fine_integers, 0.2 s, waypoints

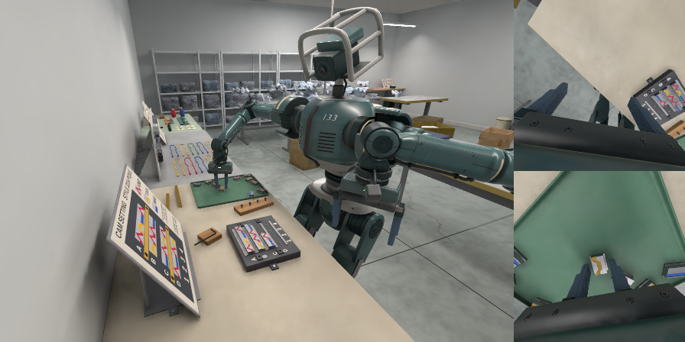R 306 -423 30, 0 0 -100, 83 -56 0, 34. L 297 349 232, 0 0 -100, 39 -92 0, 110. Base. Camera 752 634 574, -49 -79 -38, -85 53 0
30590,-42270,2959,27790,14652,67,3429,29730,34914,23232,30762,6312,70,11000,0,0,0

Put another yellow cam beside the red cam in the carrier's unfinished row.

30588,-42270,2359,27778,14647,92,3429,29724,34921,23233,30761,6313,71,11000,-22,-1,-1
